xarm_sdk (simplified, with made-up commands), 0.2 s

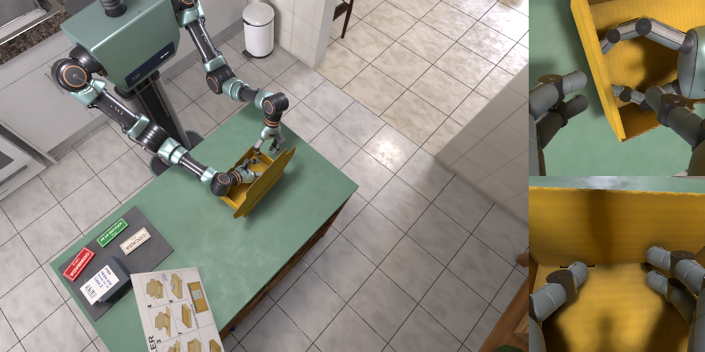R 597 69 21, 13 86 -49, 99 -7 15, 50, tips 0 -34 145, 12 33 147, -12 33 147. L 595 94 108, 9 -33 -94, -28 -91 30, 49, tips 0 33 145, 12 -33 146, -12 -33 146. Base. Camera 1003 -370 1251, -27 30 -91, 76 65 -1
right.set_servo_cartesian([597.4, 69.0, 20.7, 163.3, -59.4, 100.5])
right.set_gripper_position(335)
right.move_thumb(0.0, -33.7, 145.2)
right.move_index(11.5, 32.9, 146.6)
right.move_middle(-11.5, 33.4, 146.8)
left.set_servo_cartesian([595.3, 93.8, 108.0, 162.4, -9.9, -13.9])
left.set_gripper_position(332)
left.move_thumb(0.0, 33.2, 145.1)
left.move_index(11.5, -33.3, 146.3)
left.move_middle(-11.5, -33.1, 146.3)
base.move(0.0, 0.0, 0.0)

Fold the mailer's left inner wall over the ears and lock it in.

right.set_servo_cartesian([595.4, 70.8, 11.0, 162.7, -58.6, 101.0])
right.set_gripper_position(378)
right.move_thumb(0.0, -39.7, 146.2)
right.move_index(11.5, 34.4, 147.6)
right.move_middle(-11.5, 33.2, 146.9)
left.set_servo_cartesian([596.3, 93.3, 107.0, 163.8, -12.4, -23.7])
left.set_gripper_position(335)
left.move_thumb(0.0, 33.2, 145.2)
left.move_index(11.5, -33.0, 146.4)
left.move_middle(-11.5, -32.7, 146.4)
